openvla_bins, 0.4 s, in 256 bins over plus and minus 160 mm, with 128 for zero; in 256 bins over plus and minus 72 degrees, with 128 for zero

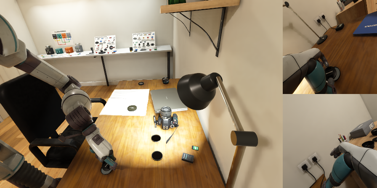R -55 447 94, 86 4 51, 49 21 -85, 119, tips 21 -14 152, 30 130 154, 6 130 155. L -154 321 669, 16 85 50, -80 -18 57, 29, tips 24 -25 135, 24 -92 137, 9 -56 79. Base. Camera 1348, -9 -88 -47

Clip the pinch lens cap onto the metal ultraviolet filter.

128 128 128 128 128 128 255 128 128 128 128 128 128 128 128 128 125 133 125 129 128 128 30 128 128 128 128 128 128 128 128 128 128 128 128
